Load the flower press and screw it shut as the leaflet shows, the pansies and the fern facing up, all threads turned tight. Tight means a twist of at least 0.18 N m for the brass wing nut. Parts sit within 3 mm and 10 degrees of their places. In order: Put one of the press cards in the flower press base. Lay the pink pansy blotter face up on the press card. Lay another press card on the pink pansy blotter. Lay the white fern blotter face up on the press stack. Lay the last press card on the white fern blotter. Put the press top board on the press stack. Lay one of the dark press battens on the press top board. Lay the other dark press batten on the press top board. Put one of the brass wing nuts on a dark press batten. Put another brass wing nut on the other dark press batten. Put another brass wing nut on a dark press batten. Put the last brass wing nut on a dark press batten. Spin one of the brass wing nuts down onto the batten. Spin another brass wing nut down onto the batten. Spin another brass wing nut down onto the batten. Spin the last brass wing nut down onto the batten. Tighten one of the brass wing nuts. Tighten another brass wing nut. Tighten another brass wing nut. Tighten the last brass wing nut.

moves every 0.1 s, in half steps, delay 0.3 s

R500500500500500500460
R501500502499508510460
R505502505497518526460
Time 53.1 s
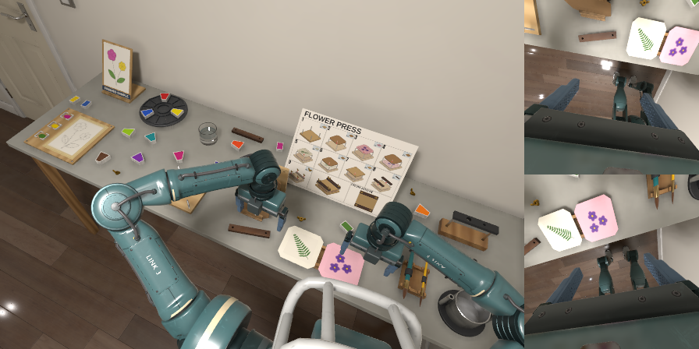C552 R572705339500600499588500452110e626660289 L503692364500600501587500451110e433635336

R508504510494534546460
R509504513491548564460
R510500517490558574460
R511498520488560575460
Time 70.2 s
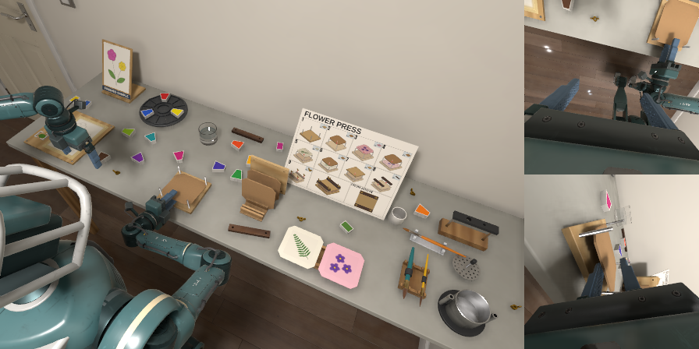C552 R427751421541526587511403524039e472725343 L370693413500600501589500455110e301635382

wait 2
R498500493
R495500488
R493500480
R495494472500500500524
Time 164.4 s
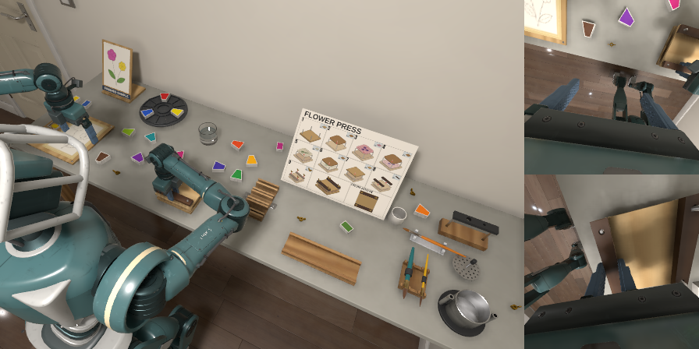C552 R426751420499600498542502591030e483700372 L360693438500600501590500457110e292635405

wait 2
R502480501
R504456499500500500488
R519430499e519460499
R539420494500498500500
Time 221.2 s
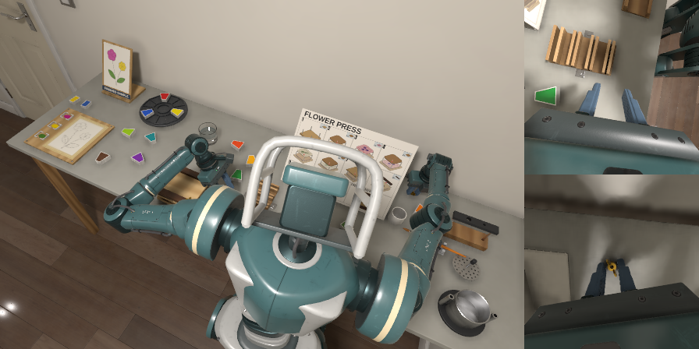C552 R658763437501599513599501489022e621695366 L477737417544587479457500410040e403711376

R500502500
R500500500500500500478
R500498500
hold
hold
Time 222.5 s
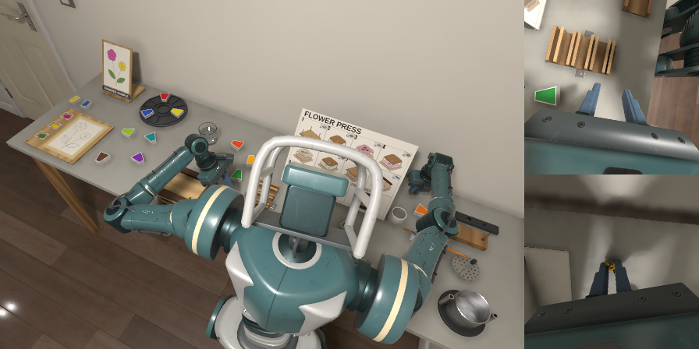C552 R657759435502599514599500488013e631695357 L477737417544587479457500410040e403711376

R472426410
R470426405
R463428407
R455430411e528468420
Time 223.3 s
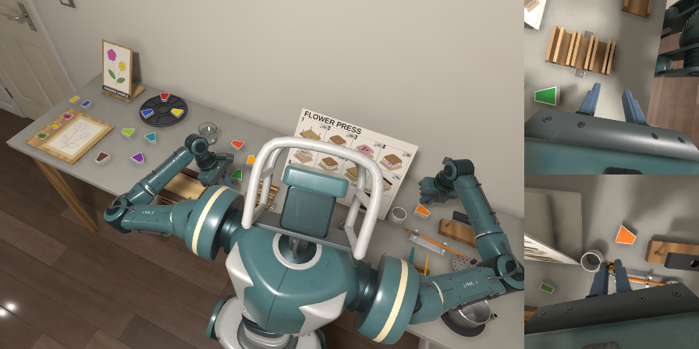C552 R645730403502599514599500488013e650685320 L477737417544587479457500410040e403711376

R448476486
R479490494
R496498501
hold
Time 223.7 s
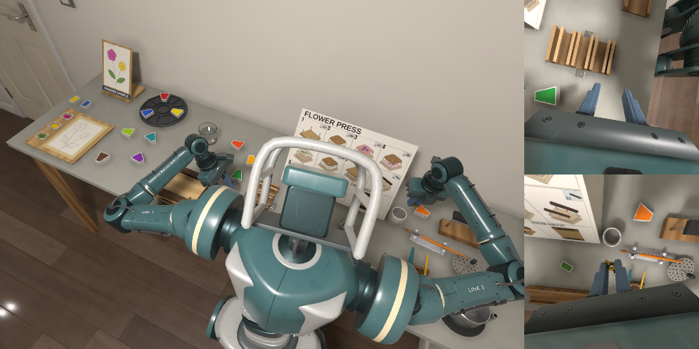C552 R626721396502599514599500489013e650683321 L477737417544587479457500410040e403711376

hold
hold
hold
B499502500
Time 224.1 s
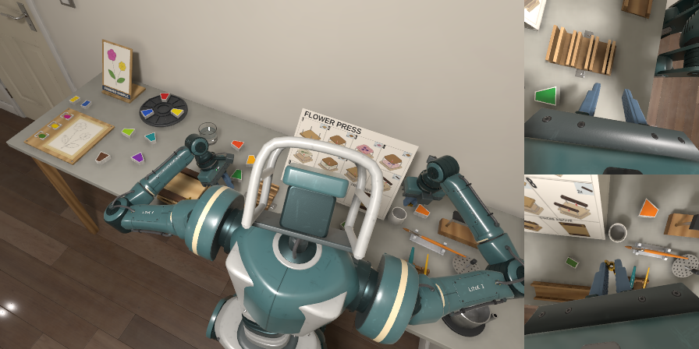C552 R625720396501599513599501489013e650683321 L477737417544587479457500410040e403711376

B498505500
B497508500
B497510500
B496513500
B494516500
B493519500
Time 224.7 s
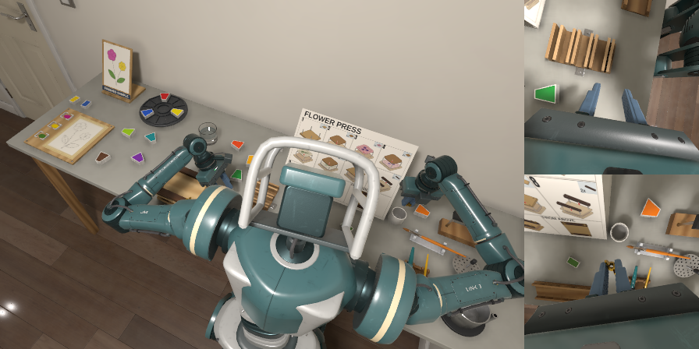C552 R622720397501599514599501489013e647683321 L475737417544587479457500410040e400711377

B493521500
B492523500
B491525500
B490527500
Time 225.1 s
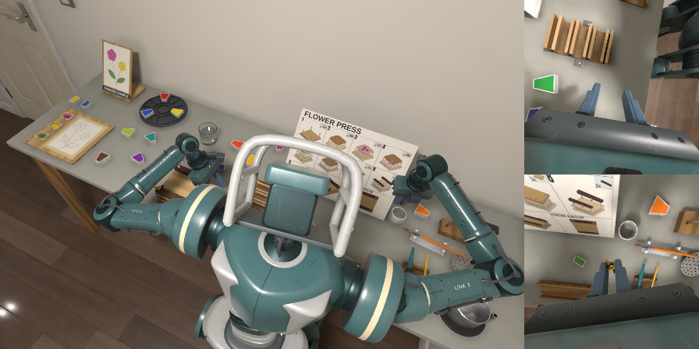C552 R615720397501599514599501489013e639683322 L467737418544587479457500410040e392711378

B490530500
B489532500
B488533500
B487535500
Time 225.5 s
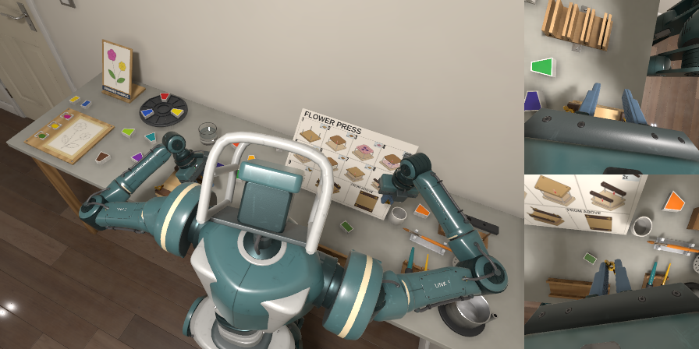C552 R604720398501599514599501489013e627683323 L456737419544587479457500410040e380711379

B487536499
B487538499
B487539500
B486539500
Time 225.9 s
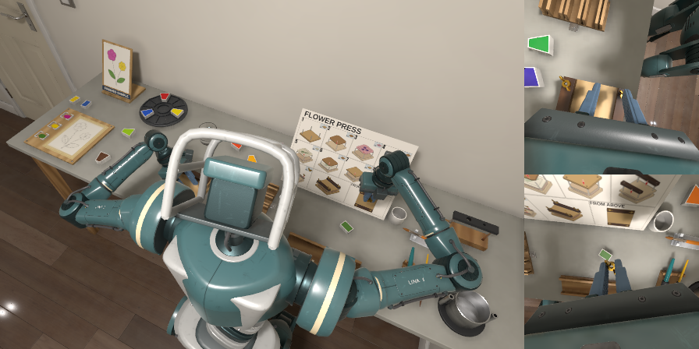C552 R589720400501599514599501489013e612683325 L441737421544587479457500410040e365711380

B486540500
B486540500
B485541500
B485541500
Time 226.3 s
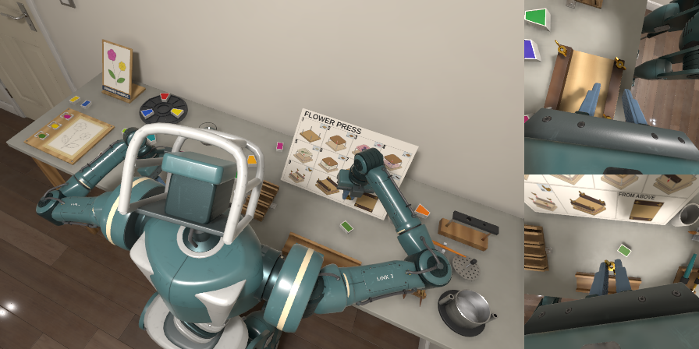C552 R571720402501599513599501488013e594683327 L423737423544587479457500410040e348711383

B486541500
B486541500
B486540500
B486540500
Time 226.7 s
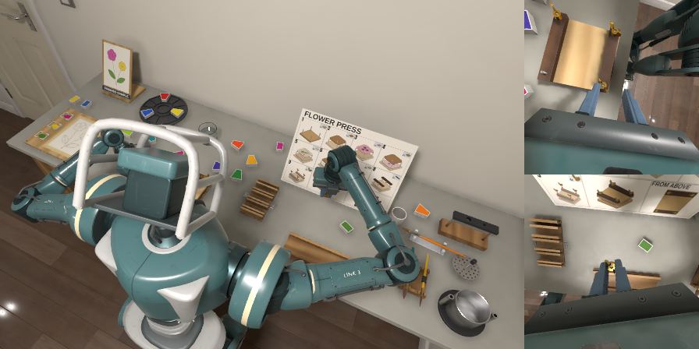C552 R553720404501599514599501488013e576683329 L405737425544587479457500410040e329711385

B486539500
B486538500
B487536500
B488535499
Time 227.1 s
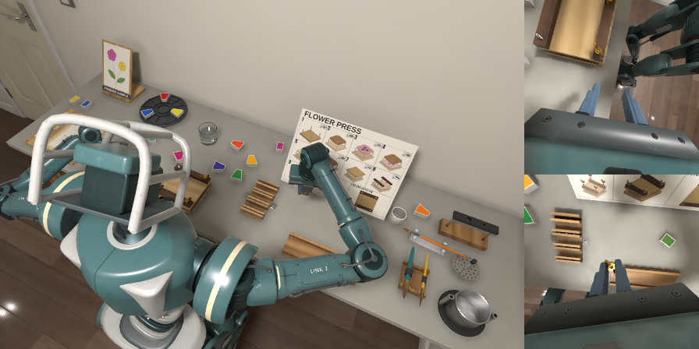C552 R535720406501599514599501488013e558683331 L387737427544587479457500410040e311711386

B488534499
B489532500
B489530500
B490528500
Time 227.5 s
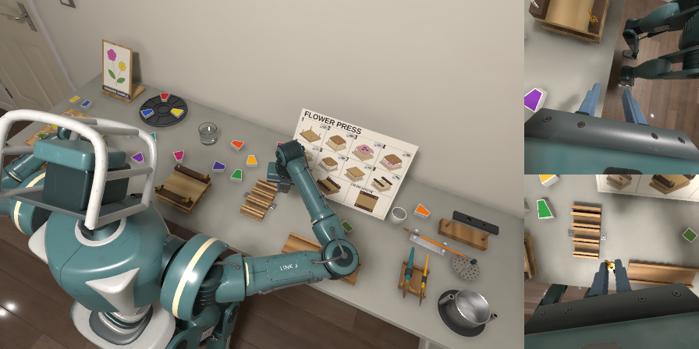C552 R519720407501599513599501488013e542683332 L371737429544587479456500410040e296711388

B491527500
B492524500
B492522500
B493519500
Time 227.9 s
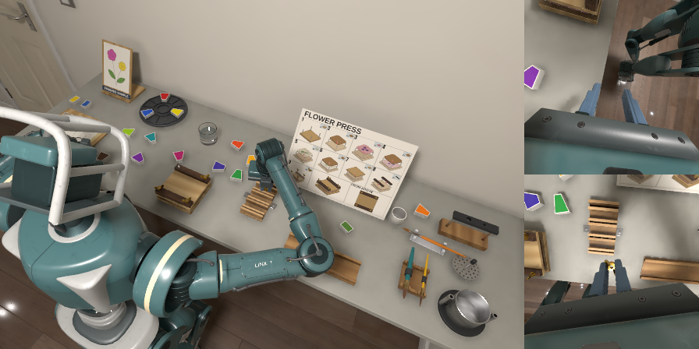C552 R506720409501599514599501488013e529683334 L358737430544587479456500410040e283711390

B494517500
B495514500
B496511500
B497508500
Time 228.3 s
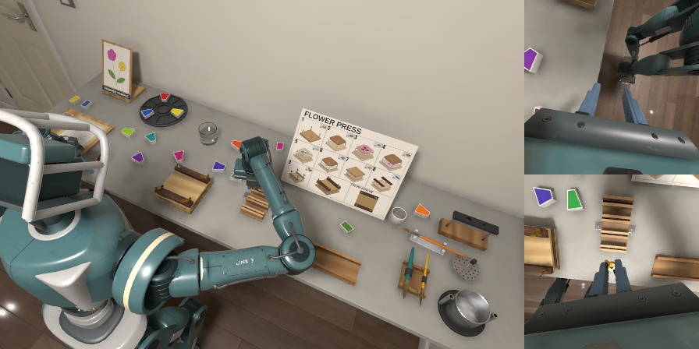C552 R496720410501599514599500488013e520683335 L348737431544587479456500410040e274711391

B498506500
hold
hold
hold
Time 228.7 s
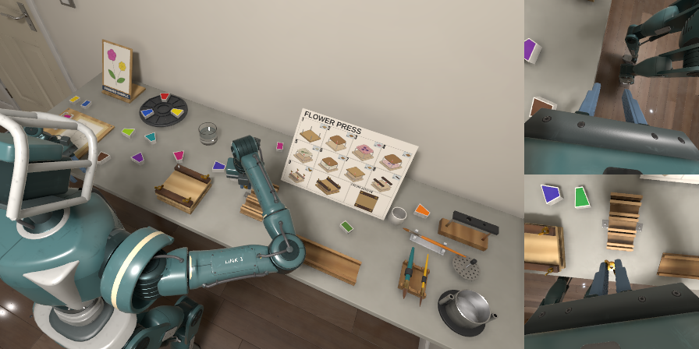C552 R491720410501599513599501488013e516683335 L344737432544587479456500410040e270711391

R464504526500526500500
R425506554500554500500
R400508572500568500500
R397510574500572500500
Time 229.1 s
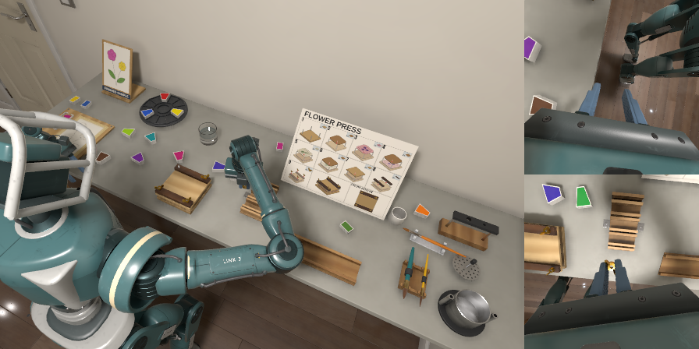C552 R491720411501599513599501486013e516684338 L343737432544587479456500410040e270711391

R396514569500574500500
R399520568502572501500e428500607
R406530566502568501500
R413536562502564501500
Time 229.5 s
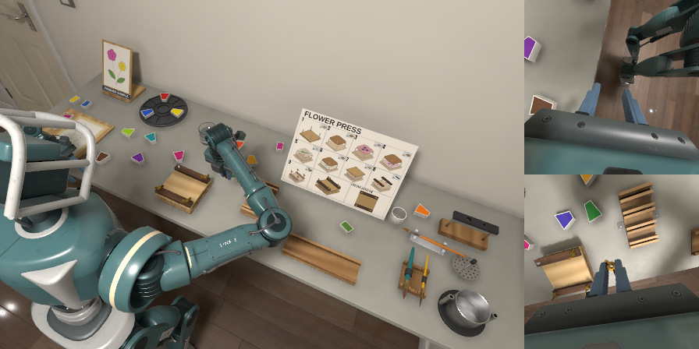C552 R470722426508599511581500441013e505685363 L343737432544587479456500410040e270711391

R419546555502558501500
R424552552502554501500
R426558551502552501500
R431560548502548501500
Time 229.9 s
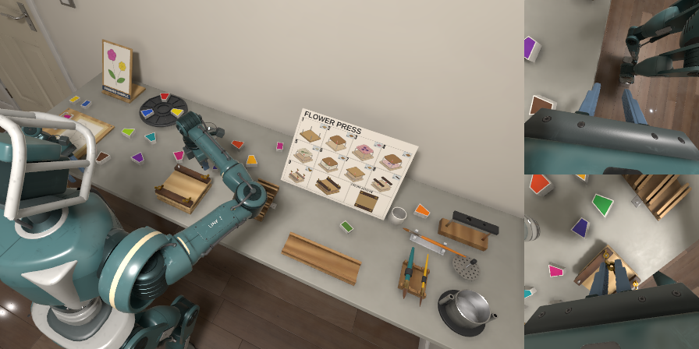C552 R451729439512599506544500410013e489687380 L343737432544587479456500410040e270711391

R445550537500540500500
R462536527500530500500
R481520516502516501500
hold
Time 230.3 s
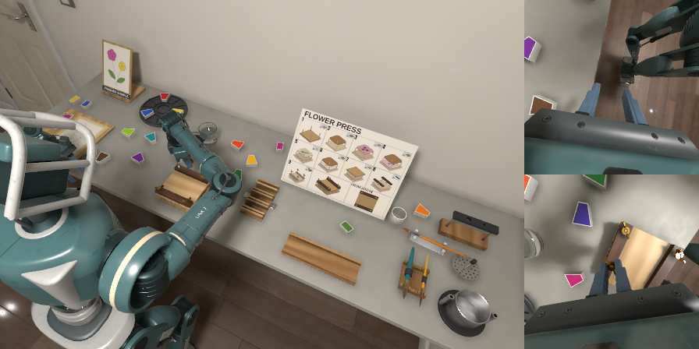C552 R436741449514599501509500400013e471693390 L343737432544587479456500410040e270711391

R500500500
hold
hold
hold
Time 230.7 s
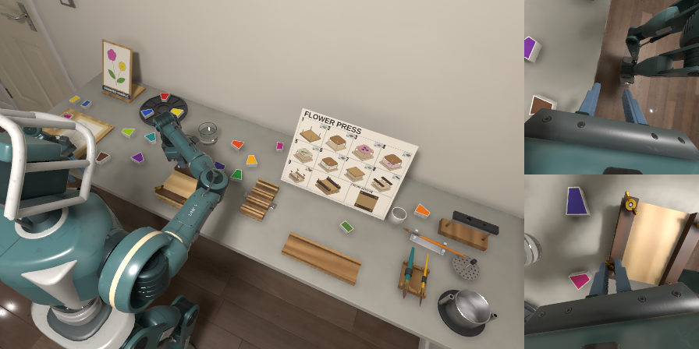C552 R432744452514599500499500400013e468694391 L343737432544587479456500410040e270711391

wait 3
R489502501
R478502504
R472504505498502499500
R474504503
R485506502
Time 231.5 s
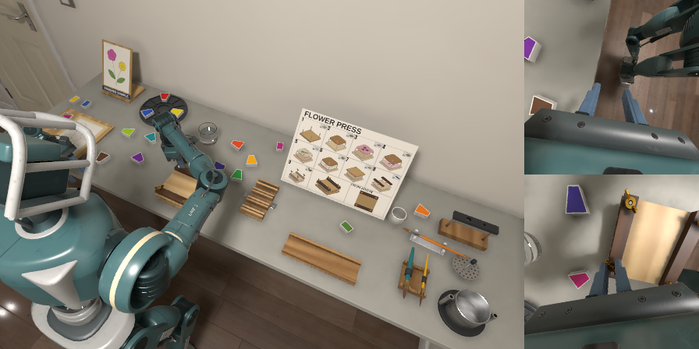C552 R430744453514599500499500400013e466694392 L343737432544587479456500410040e270711391

R496508501e498496501
R500512500
R500514500
R500516500
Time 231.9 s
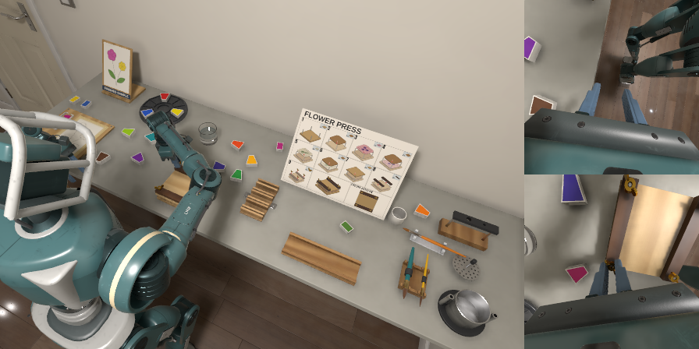C552 R426746453514599499499499400013e463694393 L343737432544587479456500410040e270711391

R500510500
R500506500
hold
hold
